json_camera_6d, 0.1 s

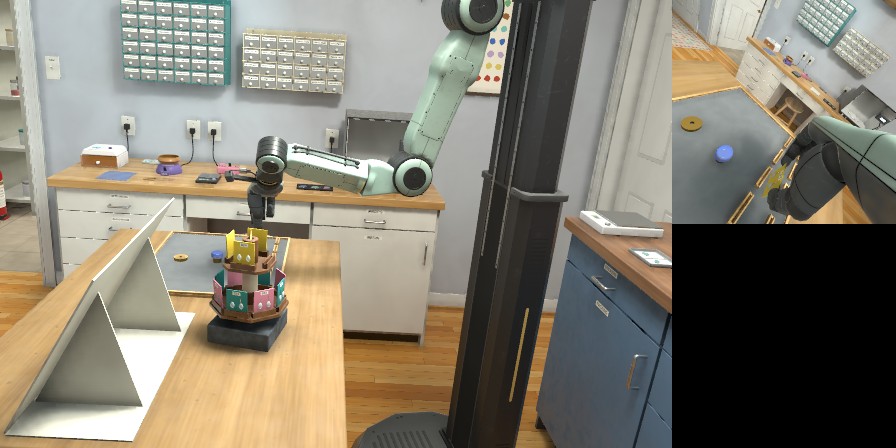R -212 14 1518, -8 94 32, -20 -33 92, 23, tips 19 27 148, 20 85 150, 8 52 87, -13 48 77. Base. Camera 601, 6 -95 -31
{"arm": {"position": [-0.212, 0.014, 1.518], "rotation": [-0.977, -0.010, -0.213, -0.198, -0.329, 0.923], "gripper": 0.023, "thumb": [0.019, 0.027, 0.148], "index": [0.020, 0.085, 0.150], "middle": [0.008, 0.052, 0.087], "ring": [-0.013, 0.048, 0.077]}, "base": [0.000, 0.000, 0.000]}

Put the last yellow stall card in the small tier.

{"arm": {"position": [-0.190, 0.009, 1.472], "rotation": [-0.860, 0.076, -0.505, -0.501, -0.320, 0.804], "gripper": 0.019, "thumb": [0.019, 0.029, 0.148], "index": [0.020, 0.083, 0.149], "middle": [0.008, 0.052, 0.086], "ring": [-0.013, 0.049, 0.077]}, "base": [0.000, 0.000, 0.000]}
